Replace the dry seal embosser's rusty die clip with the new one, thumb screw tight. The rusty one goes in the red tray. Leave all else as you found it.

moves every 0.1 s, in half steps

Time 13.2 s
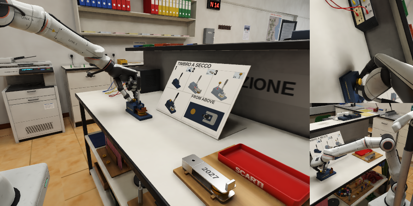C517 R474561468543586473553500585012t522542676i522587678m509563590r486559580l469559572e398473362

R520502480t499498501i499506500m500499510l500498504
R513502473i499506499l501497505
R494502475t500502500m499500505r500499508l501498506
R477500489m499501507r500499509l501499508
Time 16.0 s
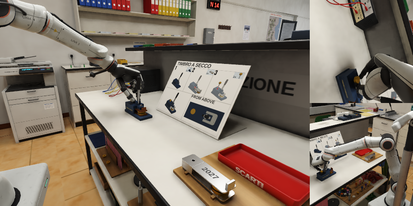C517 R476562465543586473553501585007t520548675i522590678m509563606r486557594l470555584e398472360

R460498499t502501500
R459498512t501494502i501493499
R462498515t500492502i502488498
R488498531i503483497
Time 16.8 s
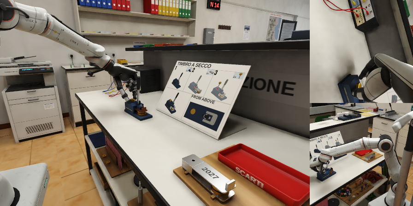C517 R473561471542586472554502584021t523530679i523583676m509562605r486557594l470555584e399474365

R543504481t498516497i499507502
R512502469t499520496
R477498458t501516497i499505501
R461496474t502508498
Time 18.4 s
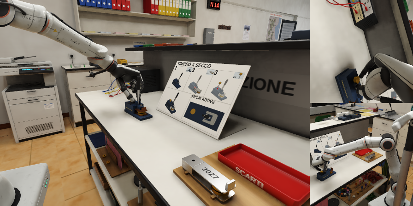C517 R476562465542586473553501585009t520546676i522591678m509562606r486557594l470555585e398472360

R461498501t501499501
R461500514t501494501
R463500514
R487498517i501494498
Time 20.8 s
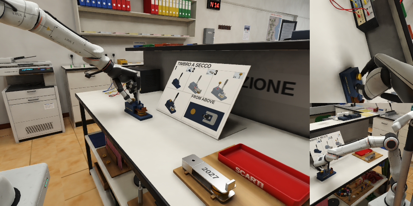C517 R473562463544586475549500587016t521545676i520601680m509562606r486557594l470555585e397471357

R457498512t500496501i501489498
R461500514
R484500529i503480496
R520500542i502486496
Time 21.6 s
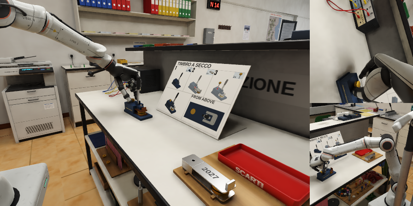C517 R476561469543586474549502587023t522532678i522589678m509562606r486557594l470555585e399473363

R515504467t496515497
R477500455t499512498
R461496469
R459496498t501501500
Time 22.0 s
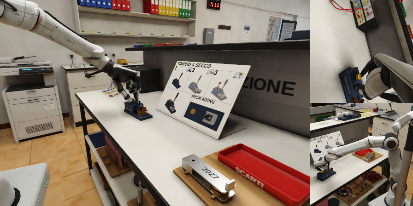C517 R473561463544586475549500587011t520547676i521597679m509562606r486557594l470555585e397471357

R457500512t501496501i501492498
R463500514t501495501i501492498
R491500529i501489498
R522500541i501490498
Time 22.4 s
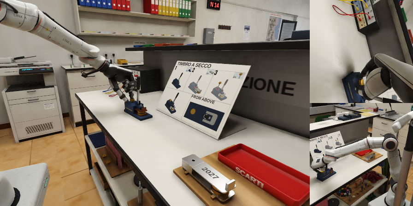C517 R469561469544586475549500587012t521543676i522589678m509562606r486557594l470555585e396471359

R538500525i500497499
R538498498i500502500
R544502486i499503501
R543504481t495509498i499503501
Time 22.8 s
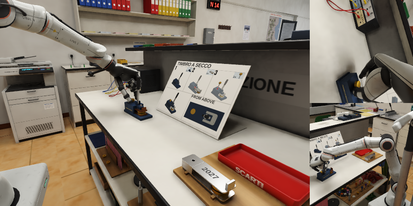C517 R476561469543586474549502587023t522532678i522589678m509562606r486557594l470555585e399473363

R515502467t496515498
R477496455t500512498
R461496469i500501500
R460498499t501499500
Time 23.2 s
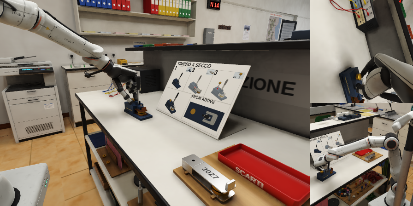C517 R472561463544586475549500587010t520547676i521595679m509562606r486557594l470555585e396470356

R459500512t501496501
R462500515t501495501i501493499
R488500528i501490498
R522500541i501490498
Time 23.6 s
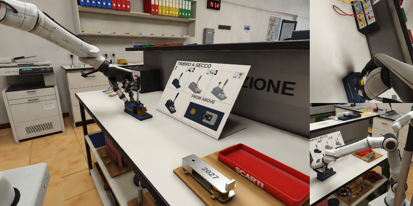C517 R468561469544586475549500587013t521542677i522590678m509562605r486557594l470555585e396471359

R539500526i500497499
R540498498i499501500
R545500484t498505499i499503501
R545504480t494509499
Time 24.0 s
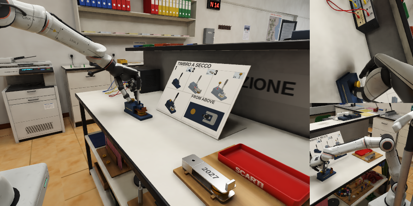C517 R476561469543586474549502587023t523532678i521590678m509562606r486557594l470555585e399473363

R515504467t495514498
R477498455t499512498
R461496469
R460498499t501500500
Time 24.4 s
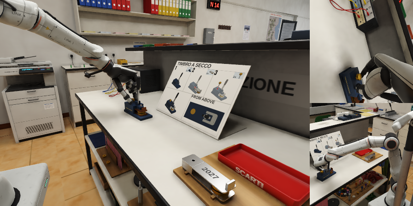C517 R472561463544586475549500587010t520547676i521595679m509562606r486557594l470555585e396470356

R459500512t501496501
R463500514t501495501i501493498
R491498529i502490498
R523498542i501490498
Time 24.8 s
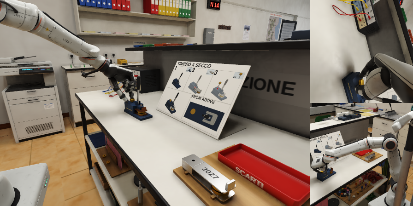C517 R469561469544586475549501587013t521542677i522590678m509562606r486557594l470555585e396471359

R538500525i500497499
R538500498i499501500
R544500483t498506499
R543504481t495510498i499502501
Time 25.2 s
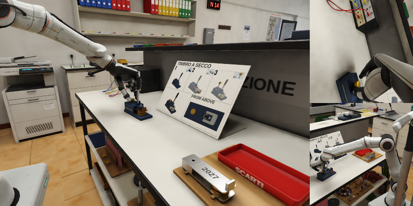C517 R476561469543586474549502587022t522532678i522590678m509562606r486557594l470555585e399473363

R514502468t496515497
R477498455t499511498i500501500
R461496469t500505499
R459496498t501498501
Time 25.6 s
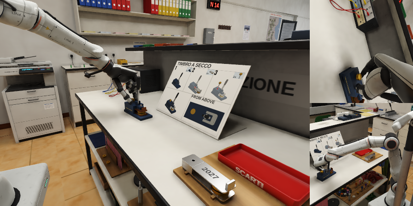C517 R472561463544586475549500587011t520546676i521595679m509562606r486557594l470555585e396470356

R459498512t501496501
R461500514t501496501i501493499
R486500518i501490498
R512498521i501490498
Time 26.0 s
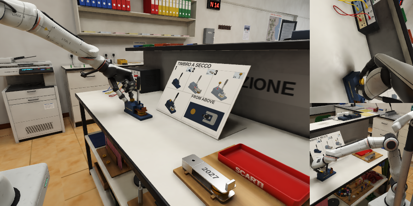C517 R468561467544586475549500587013t521542677i522591678m509562605r486557594l470555585e395471358

R525498511
R524498495i499500500
R516498488i499502501
R509498491
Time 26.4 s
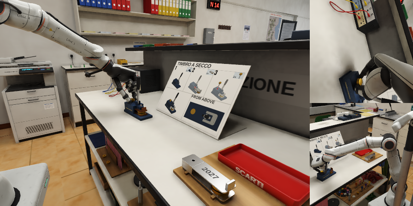C517 R472561467544586475549501587013t521542677i522590678m509562606r486557594l470555585e397472360

Ri500502500
R502498499
hold
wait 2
R512498489500498500500
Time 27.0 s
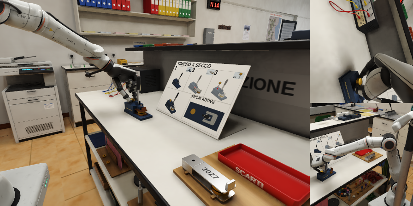C517 R472561467544586475549501587014t521541677i522591678m509562606r486557594l470555585e397472360

R522498482500496500500
R511498475
R492498476502498499500
R475498489
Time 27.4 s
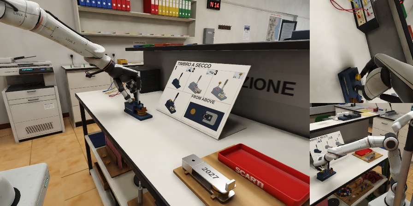C517 R474561463545586476547501588014t521542677i522591678m509562606r486557594l470555585e397470356

R465498506
R461498514i500498500
R462498515i500493499
R488498528i501489498
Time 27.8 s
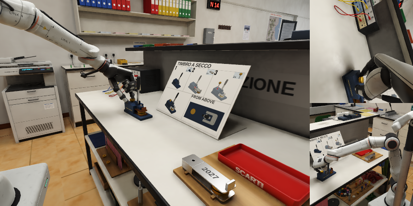C517 R467561466545586476547500588017t521542677i521597679m509562606r486557594l470555585e395470356

R522498541i501490498
R539500526i500497500
R539500499i499501500
R543500484
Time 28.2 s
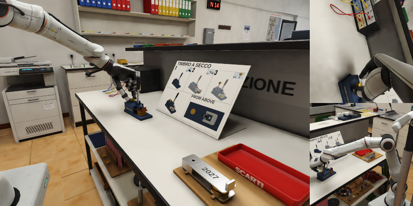C517 R472561471544586475547501588020t526534678i522589678m509562605r486557594l470555585e398472362

R543502481t495509498i500502500
R515502467t495514497
R479498454t498511498
R461494469t500503499
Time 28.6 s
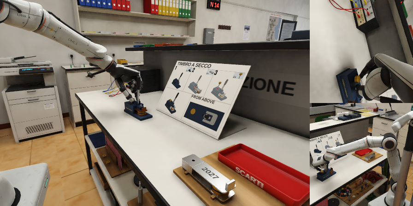C517 R475561464545586476547500588011t520545676i522590678m509562606r486557594l470555585e397471357

R459498498t501498501
R459500512
R461500514t501497501i501493499
R488500528i501489498
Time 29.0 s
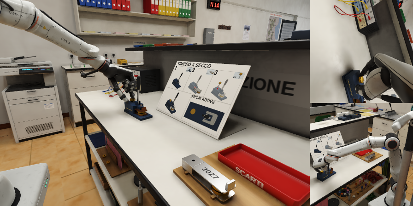C517 R468561465545586476547500588017t521543677i521599679m509562606r486557594l470555585e395470356

R522500544i501490498
R539500526i500497499
R538498498i499501500
R543498484t498505499
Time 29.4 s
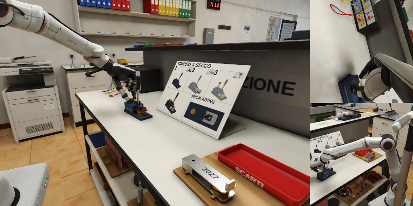C517 R472561471544586475547501588020t526535678i522589677m509562606r486557594l470555585e398472362

R543502481t494509498
R515502467t495514498
R479498454t498512498i500501500
R461494469t500503499
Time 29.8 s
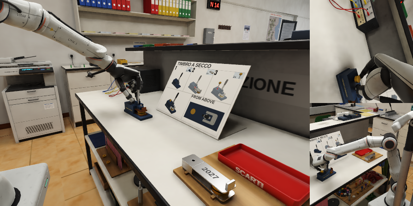C517 R475561464545586476547500588010t520545676i522590678m509562606r486557594l470555585e397471357

R460498499t501498500
R458500513t501496501i500498500
R461500514t501497501i501493499
R488500528i501490498
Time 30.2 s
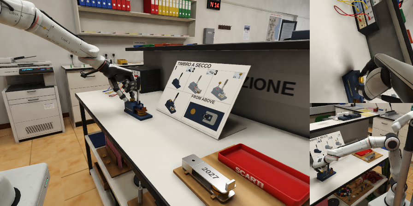C517 R467561466545586476547500588016t521542677i521597679m509562606r486557594l470555585e395470356

R522500541i501490498
R538500525i500497500
R539498499i499501500
R544498486t498505499
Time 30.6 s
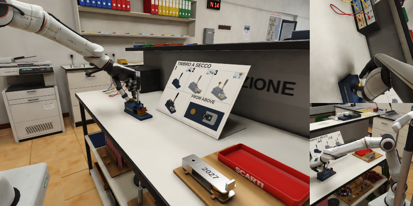C517 R472561471544586475547501588020t526534678i522589678m509562605r486557594l470555585e398472362

R542502482t495509498
R514500468t496514497
R479498454t499512498
R461496469t500504500
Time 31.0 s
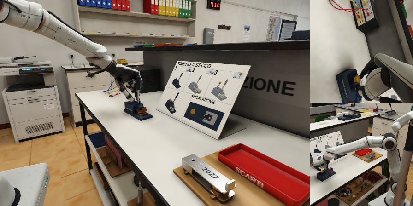C517 R475561464545586476547500588010t520544676i522590678m509562606r486557594l470555585e397471357

R459498498t501498501
R459498512t501496501i500498500
R462500512i501493499
R490500527i501490498
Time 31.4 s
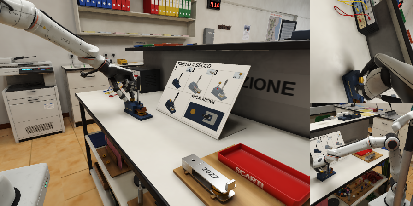C517 R467561466545586477547500588016t521543677i521596679m509562606r486557594l470555585e395470356

R523500542i501491498
R537500528i500498500
R539498499i500501501
R543498484
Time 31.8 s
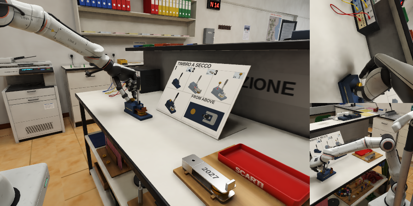C517 R472561471544586475547501588021t525534678i522590678m509562605r486557594l470555585e398472362

R542500482t495510498i499501500
R511500467t498513498
R476498453t500510498
R461494469t501503500
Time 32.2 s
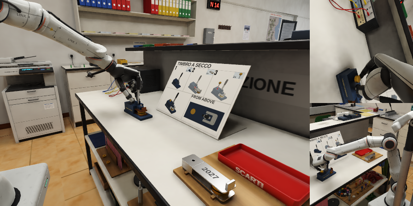C517 R475561464545586476547500588011t520544676i521591678m509562606r486557594l470555585e397471357

R460496499t501498500
R459500512
R462502512t500497500
R490500527i501491498
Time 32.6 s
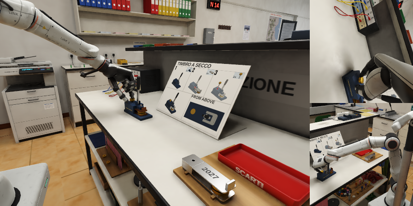C517 R467561466545586477547500589015t521543676i521596679m509562606r486557594l470555585e395470356

R525500541i501492498
R539500526i500498499
R538500498i500501500
R543498484
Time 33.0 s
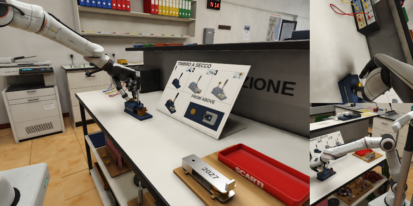C517 R472561470544586475547501588021t524534678i522589677m509562606r486557594l470555585e398472362

R541500485t497510499
R516498481t499513498
R487498475t500509499
R474496484t501506499
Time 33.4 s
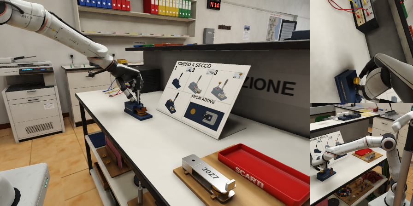C517 R476561466545586476547500588011t520544676i522590678m509562606r486557594l470555585e398471359

R474498502t501499500
R482498506t501497500
R490500503t501497500
hold
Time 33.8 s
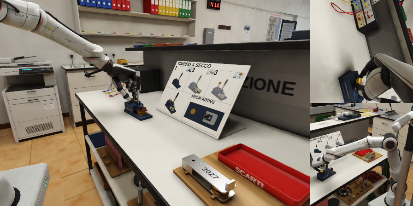C517 R472561467545586476547500588013t521542676i522590678m509562606r486557594l470555585e397471359

R499498498
hold
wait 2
R499500498t500504500i500497500
hold
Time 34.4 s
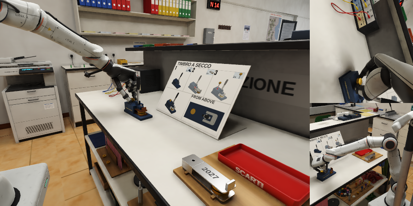C517 R472561467545586476547500588011t521543676i522589678m509562606r486557594l470555585e397471359

R499502498t500504500
R499502498t501499500i500497500
Rt501506499i500495499m500500499r500500499l500500499
R499500498500498500500t502513497i501489497m500499495r500500496l501501497
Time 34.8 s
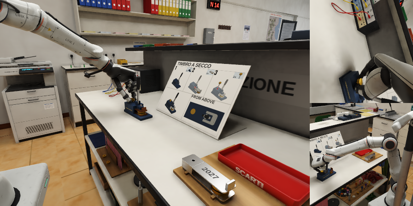C517 R472561467545586476547500588010t521544677i522587678m509562605r486557593l470555584e397471359

R499500496500490500500t502517495i502487495l501501496
R499500496500482500500t502514496i502489496m500500495r500500496l501501496
R499500496501474502500t502515496i502488496m500500495r500500496l501501496
R498498494501470502500t501516495i502485495r500500496
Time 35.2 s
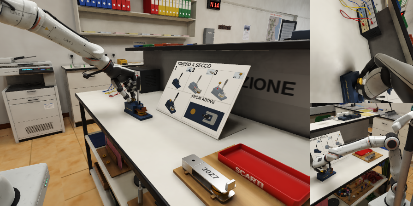C517 R472561467548586483532501595008t522545676i522587677m509562598r486557588l470557579e396470355

R499498496501472502500t501517495m500500496r500501496l500501497
R499496496501476502500t500516495i503484495m500500496r499501496l500500497
R499492498501484502500t499516496m500500496r499501496l500501497
R500490497503492500500m500500496r499501496l500501497
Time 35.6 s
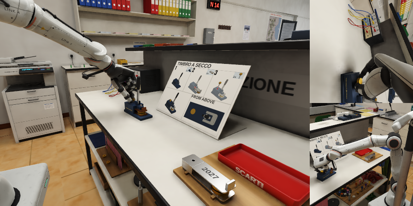C517 R472561467549586490518501598008t524546676i523587677m509562594r486558583l470558575e396469351

R500488500503496500500t497516495m500500496r500501497l500501497
R500488500500498500500
Rt496516495m500501497r500502498l500501499
hold
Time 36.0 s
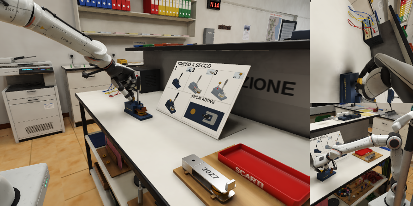C517 R472560467550586490517501599008t521546676i523587677m509563589r486559580l469559572e396469351

Rt499511497i501490497m500502499
Rt499506498i500494498r499502499
hold
hold
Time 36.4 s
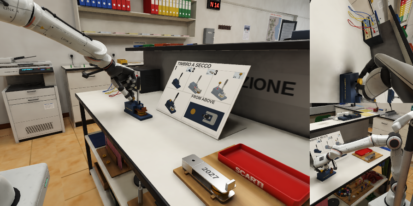C517 R472560467550586490517501599010t521545676i522587677m509564589r485561579l469560572e396469351

hold
R500476497
R500454497
R499440498t499509498i501492498
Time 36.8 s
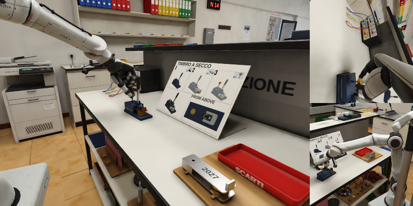C517 R472553467550586491517501599010t521545676i522587677m509564589r485561579l469560572e395469350

R494442495501500502500t500508498i501493498
R472450475504502505500t500509498i501491498
R449460450506506508500t501511497i502489497
R447478423510512517500t501513497i502487496
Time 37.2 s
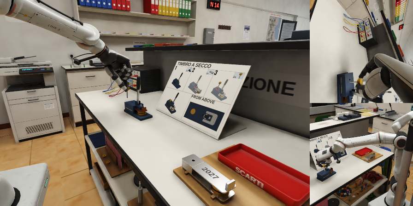C517 R464544460546589493520498598009t520545676i522587678m509564589r485561579l469560572e391467341

R459490406515516524500t501515496i502485495
R496498409515516528500t502516495i503483494
R530500419515516528500i503484495
R552500428515516528500t502517495i503483495
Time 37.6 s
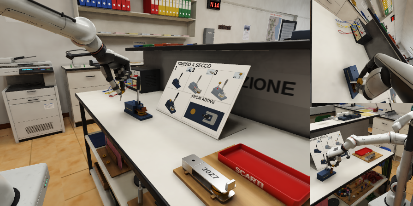C517 R464544442527596501532490594008t520546676i523586677m509564589r485561579l469560572e383467326

R556498430515518528500
R550498437518520532500
R538498450523522535500
R495498506519520530500
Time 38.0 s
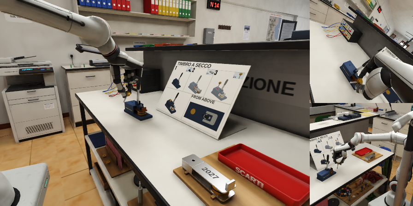C517 R472544432504599515549485586008t520546676i523586678m509564589r485561579l469560572e379467326

R451504558515516524500
R435520564516518526500
R442534539521520532500
R461544511523522535500
